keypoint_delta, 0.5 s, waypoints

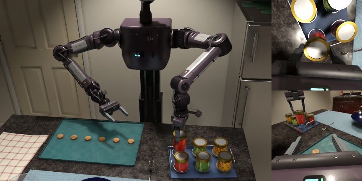R -130 948 1369, 64 21 -74, -75 0 -66, 84. L 185 950 1202, 0 100 0, -44 0 -90, 69. Base. Camera 1101, -2 49 87, 100 4 0

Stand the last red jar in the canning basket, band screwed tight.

R500501500497499497504499503 L500550500505500512494500489 B500500500
